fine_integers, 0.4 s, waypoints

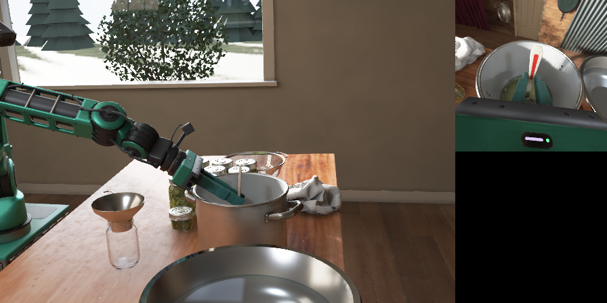R 1060 -256 175, 81 12 -57, 14 -99 0, 19. Camera 1253 -1371 622, -18 94 -28, 98 18 -4
105966,-25607,17470,-27150,-1950,-14231,1881

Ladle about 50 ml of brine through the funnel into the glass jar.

105552,-25581,17562,-26949,-1952,-14605,14
